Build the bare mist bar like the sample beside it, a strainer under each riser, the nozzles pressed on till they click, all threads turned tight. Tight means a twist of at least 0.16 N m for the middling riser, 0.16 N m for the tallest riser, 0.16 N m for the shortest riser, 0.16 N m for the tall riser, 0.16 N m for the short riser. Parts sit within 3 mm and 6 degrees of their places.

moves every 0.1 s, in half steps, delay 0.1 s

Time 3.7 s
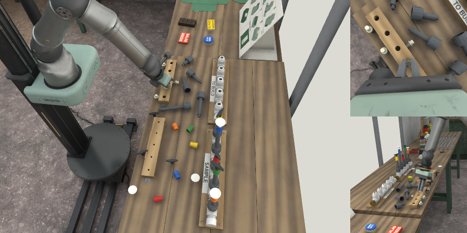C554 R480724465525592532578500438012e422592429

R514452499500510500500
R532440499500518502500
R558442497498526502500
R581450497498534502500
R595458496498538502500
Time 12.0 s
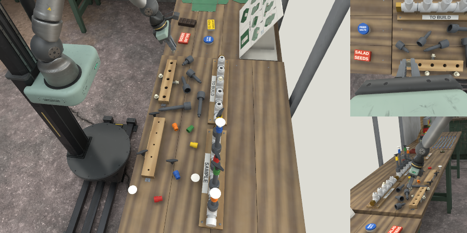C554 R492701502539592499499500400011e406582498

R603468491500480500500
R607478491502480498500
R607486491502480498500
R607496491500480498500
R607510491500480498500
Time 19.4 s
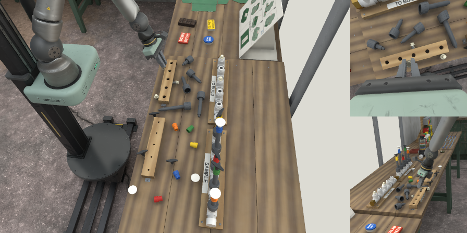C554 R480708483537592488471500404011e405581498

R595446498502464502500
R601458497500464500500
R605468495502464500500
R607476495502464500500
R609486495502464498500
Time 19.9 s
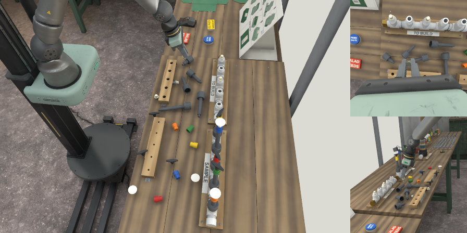C554 R509694481536593503508500400011e419584483

R609498497502464496500
R607510495502464496500
R603528497502464496500e581572467
R593546498501464494500
R562554499501472494500
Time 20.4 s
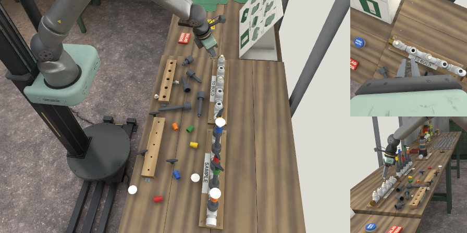C554 R538696479534592517541501409011e440601473

R528550500503480494500
R510530503
hold
hold
hold
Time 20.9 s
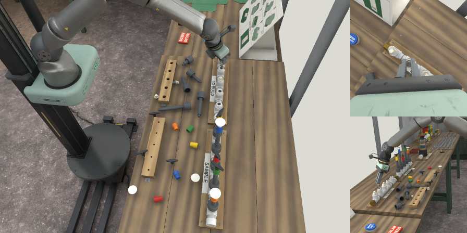C554 R544705479535591522553500415011e444607470

R498508500500500502500
R498516500498500502500
R498522498
R500522500
R500520500
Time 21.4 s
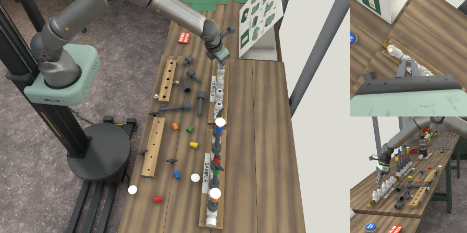C554 R544708479534592521552500415011e446609470

R500520500
R500514500
R500510500
hold
hold
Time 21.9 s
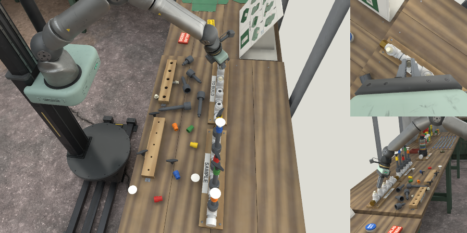C554 R544712479534592521552500415011e447610469

R500502500500500502513
hold
R500502500500500500500
hold
R500496500
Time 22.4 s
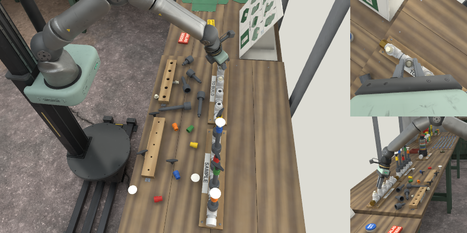C554 R544712479534592521552500415024e447611470

R496490498
R494480495
R491468493
R483460490500500502500
R456460480499506514500
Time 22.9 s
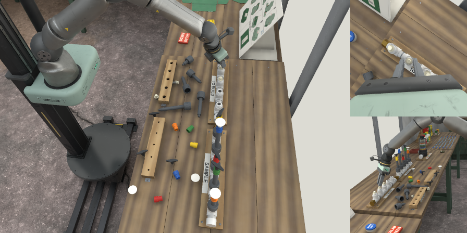C554 R541705478533592521552500415024e444606469

R426470469496510528500
R409484466495512534500
R403498465493512536500
R401508463491514535500e480482518
R401512463491514535500e484486519
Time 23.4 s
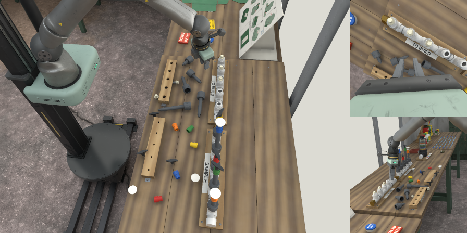C554 R518702469508599514541509409024e436597472

R399516465491514535500
R401518463489512535500
R403522465487512535500
R403524465487514535500
R403526465485514533500
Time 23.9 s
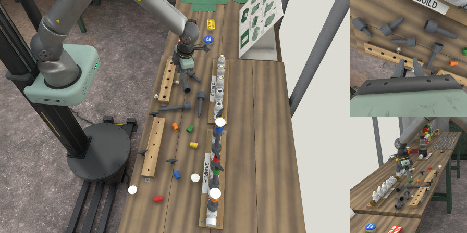C554 R490707460477597505525511404024e434595475

R405530466483512533500
R408536468483512533500
R416542471483512531500
R440542477486508525500
R465536487490506517500e527536516
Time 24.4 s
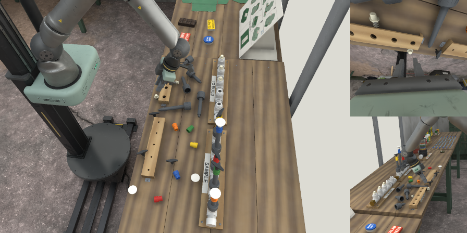C554 R469716452453588496513503401024e437599477

R484522495495502510500
hold
hold
R500516498500502500500
R500532498
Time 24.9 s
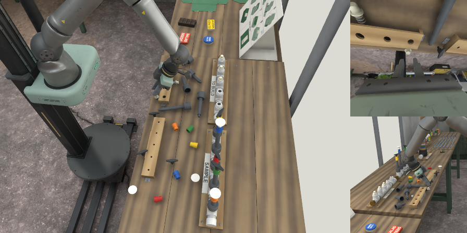C554 R465721451447585494511500401024e441604479

R502530500
R502520502
R500512500
R500506500
hold
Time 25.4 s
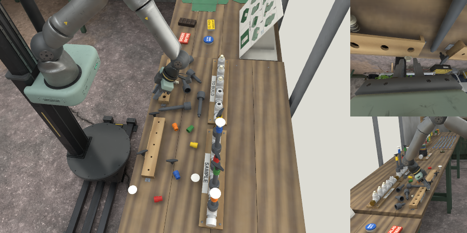C554 R466726451447585495510500401024e443608479

R500500500500500500476
hold
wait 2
R500498500
R500484500
R502464500500498500500
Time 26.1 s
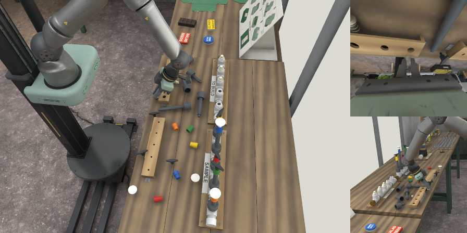C554 R466726451447585495510500401011e443607479

R512436495500492498500
R527416490500484496500
R544416484502474496500
R556426477502468496500
R569440472502464496500
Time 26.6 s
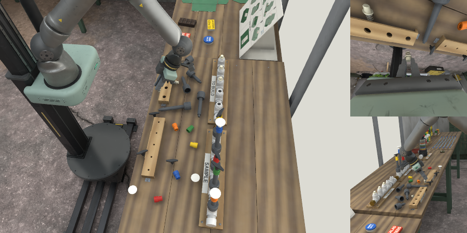C554 R473707448451587488526501403011e436598478

R577450471503462494500e506506497
R583460471500462496500
R587466469500462496500
R589474466500462498500
R591482466498462498500
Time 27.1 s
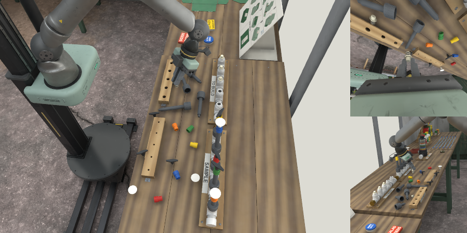C554 R495694439462588474558501419011e441603475

R591490468496462498500
R593496468496462500500
R593506468498462502500
R591516466496462502500
R583532469494462501500
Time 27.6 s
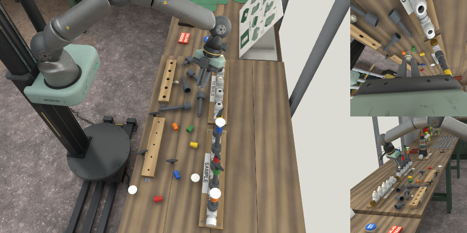C554 R520693430473587460583500444011e452619469

R575548474494464501500
R552552482496470502500
R525546490496478502500
R508526499
hold
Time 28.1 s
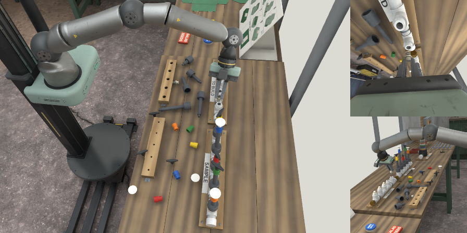C554 R534704425483585450595500469011e457633467

hold
R500500500
R500502500
R500508500500498500500
R500514500
R500518500
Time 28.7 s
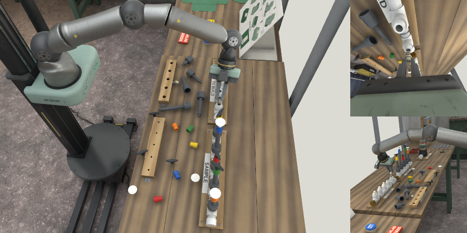C554 R535705425484585450595500469011e457633467

R500522498
R500520498
R500518500
R500514502
R500510500
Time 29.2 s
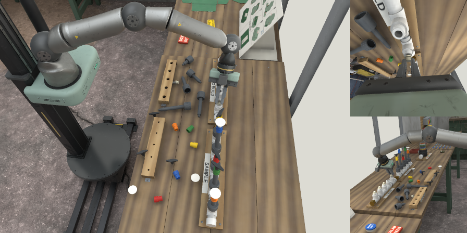C554 R534711424484585450595500469011e458636467

R500504500
hold
hold
R500502500500500500513
hold
hold
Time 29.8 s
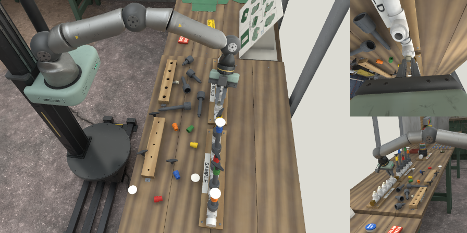C554 R535711425484585449595500469023e458636467

hold
R502494502
R501486506
R503474512
R505464516
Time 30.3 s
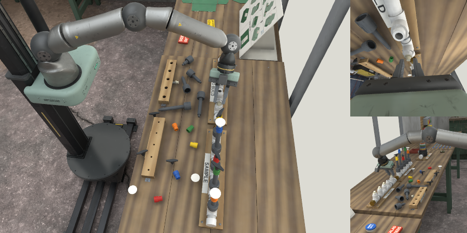C554 R535709426484585450595500469024e458635467

R500462524502508498500
R487468535502524496500
R472480542502534496500
R464492545502536496500
R458498544502536496500
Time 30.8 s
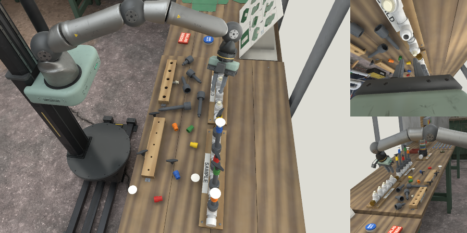C554 R530702436476586455586498449024e456631471

R458504546502538498500
R456508544500538500500e490486525
R456512542500536500500
R456512542498536500500
R456514540498536500500
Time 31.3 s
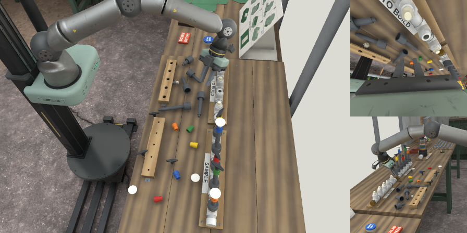C554 R519704447465587465566497425024e454627476

R456516540498536500500
R456516540496536502500
R458518541496536502500
R458520541496536502500
R458520539494536503500
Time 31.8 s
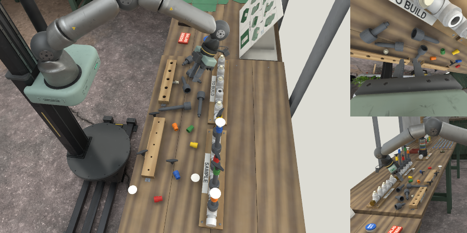C554 R508708458454586476537494407024e452623481

R458522539493536505500
R458524539493536505500
R459528537493536505500
R463532535491536507500
R465536533491534507500
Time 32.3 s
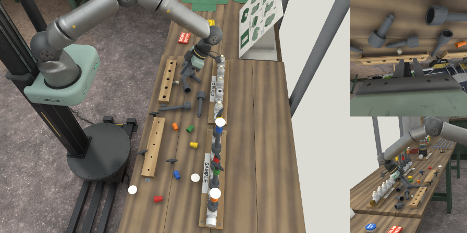C554 R495716470443581489500487401024e451623485

R472534526493530507500
R483530515493524505500
R493522507496514504500
hold
R500502500500502500500
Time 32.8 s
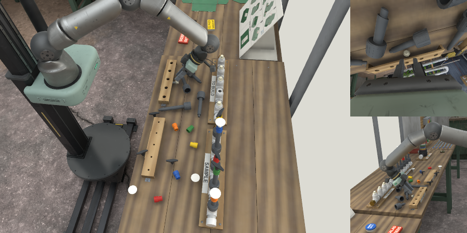C554 R491723474438578496483481403024e453627486

hold
hold
R500516500
R502532500
R502532500e510526505
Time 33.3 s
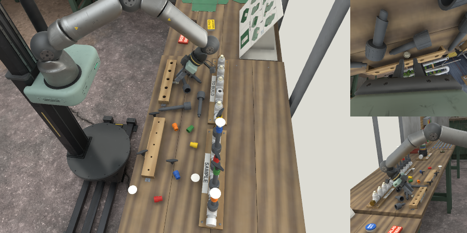C554 R491726474438578496482481403024e454630486

R500520500
R498510500
R500504498
hold
hold
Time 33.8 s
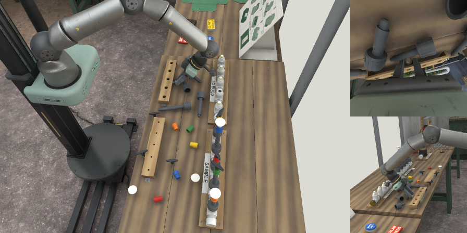C554 R491729474438578496482481403024e454632487

R500500500500500502476
hold
hold
hold
R502498500
R510484497
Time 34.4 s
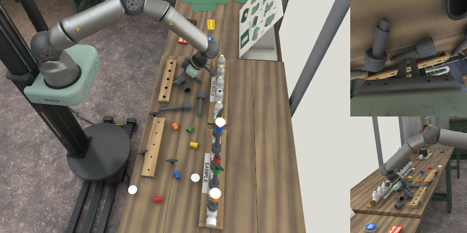C554 R491729474437578496483481403011e454633487

R519468494500500498500
R523448490501498488500
R523432488500498478500
R523434486499496470500
R526444482499496466500
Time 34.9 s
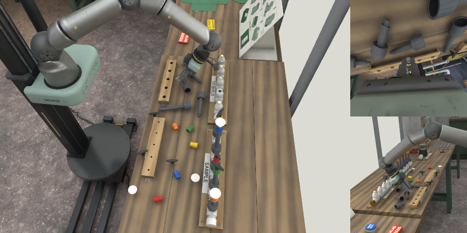C554 R497717471447585495482483403011e449620486

R528450480499496464500
R530450479499496462500
R532450477499496462500
R532452475499496464500
R534454473499496464500e460452497
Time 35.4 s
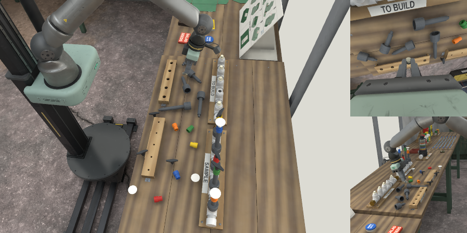C554 R505703465480598493481489403011e437601484

R537456471499496462500
R539458469497496462500
R541460465497496464500
R545466464499496464500
R549474462499496462500
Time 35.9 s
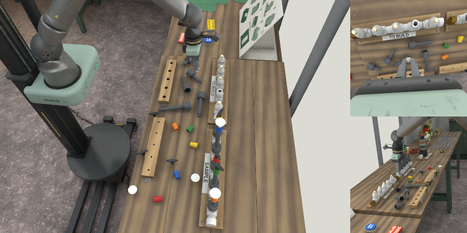C554 R516691456515598491481494402011e428591481

R551486462499496462500
R551502462499494464500
R551518466497494464500
R546532474497496462500
R540546483499496464500
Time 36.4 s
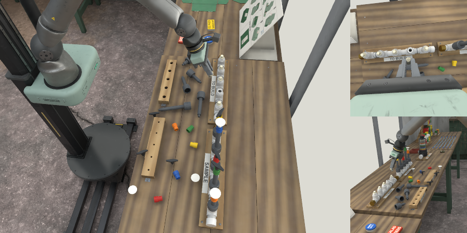C554 R529691446548587491485498401011e429590471

R533554487499498470500
R525556492500498482500
R516550497
R510530499
hold
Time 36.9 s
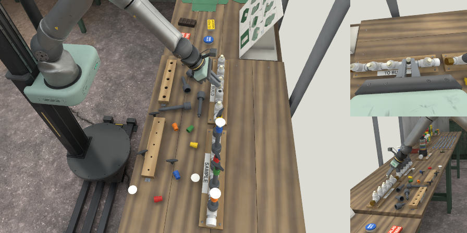C554 R536704444564577491486500401011e435595458

hold
hold
R498506502
R498512502500502498500
R498518500
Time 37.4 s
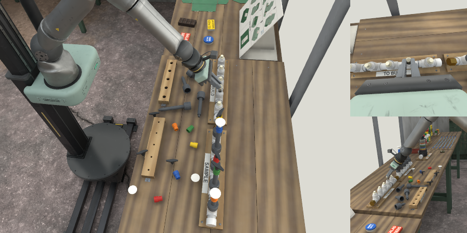C554 R537706444564576491486500401011e436597457

R500520500
R500520500
R500520500
R500514500
R500508500
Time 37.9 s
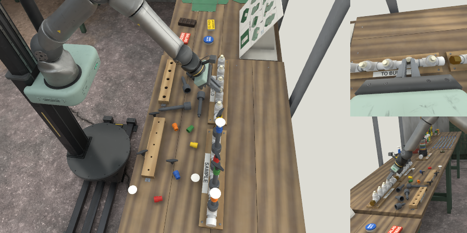C554 R536711444564576491485500401011e438599454

R500504500
hold
hold
R500500500500500500513
hold
hold
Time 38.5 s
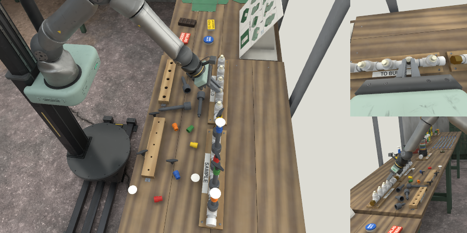C554 R537712444564576491485500401013e438600454

hold
hold
R494492501
R488482501
R480470502
R476464504502502502500
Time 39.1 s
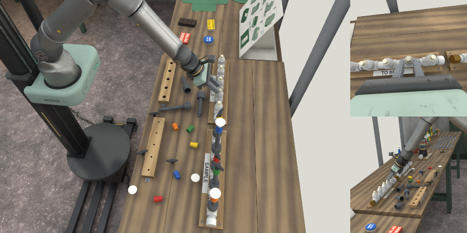C554 R535709444564576491485500401024e435596455

R469468507510514505500
R465478511515526507500
R462488517517532508500
R460496521517532508522
R460506523515532509500
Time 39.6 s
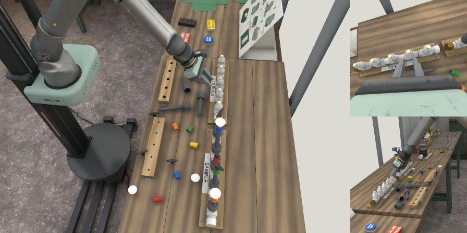C554 R527703447559580488469509405024e430591465

R460512523515534509500
R462516525515534507500
R464520521513534507500
R464524521513534507500
R466526523513534507500
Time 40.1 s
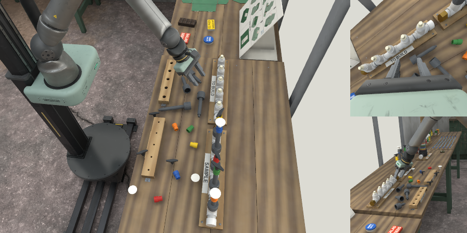C554 R516706453549586484440519422046e428591485

R468526519512534505500
R470530521512534505500
R470534519511534507500
R473536516509536507500
R477538514508536505500e505546561
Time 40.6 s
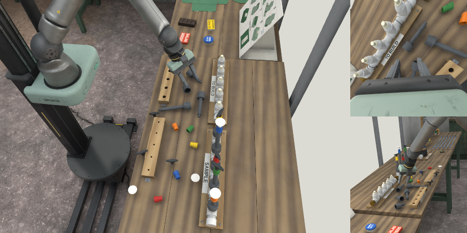C554 R506715459536591480416523451046e427600504

R481538512508534505500e507546553
R487534507506528505500e509540537
R494526503504520502500e508530523
R498514502502510500500e505516510
Re502504502
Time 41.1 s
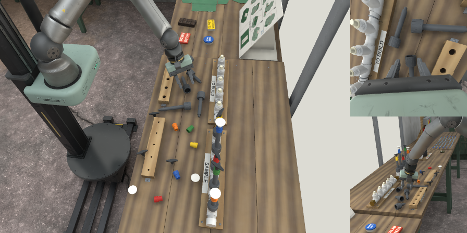C554 R503723462528593476405522476046e429609513

hold
hold
R500516498
R500530498
R500530498
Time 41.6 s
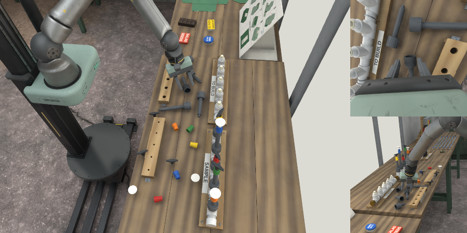C554 R503727461528593476405522476046e431611512

R500520500502500500500
R500512500
R500506500
hold
hold
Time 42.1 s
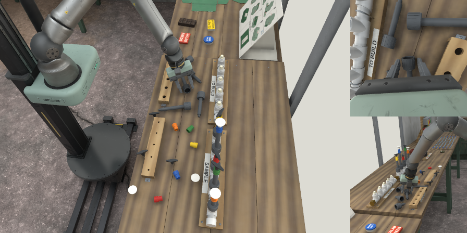C554 R503730461528593477405522477046e433612511

R500500500500500500460
R500500500500500500460
R500500500500500500460
R500500500500500500490
R500496500500500500490
R500484500500502500490
